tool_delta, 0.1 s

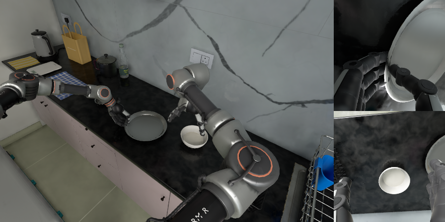R 117 545 552, 0 100 0, -80 0 60, 126, tips 0 -75 145, 23 74 147, 0 74 147, -23 74 147. L -199 794 802, 50 86 -6, 85 -51 -11, 0, tips 0 9 144, 23 -6 145, 0 -7 146, -23 -5 145. Camera 817, 4 65 76, 100 -6 0

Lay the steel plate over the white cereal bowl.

R500500500 L500503493485499500501t500474484i500514494m500515493r500513494
